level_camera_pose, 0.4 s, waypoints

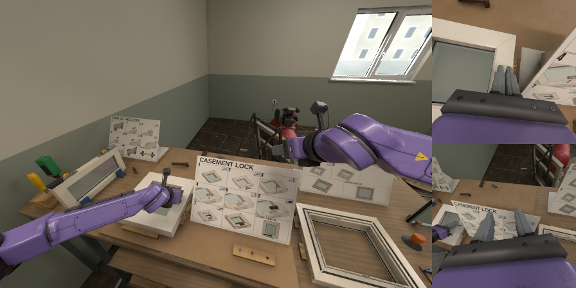R 210 253 368, -11 61 78, 99 0 14, 44. L -168 542 436, 16 73 66, 97 0 -24, 6. Base. Head 2 32. Camera 1522, 0 53 85, 100 0 0
R552563342489561578599500514044 L458635359516573566597500476006 B500500500 E500500

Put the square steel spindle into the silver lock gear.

L458638359516573566597500476000
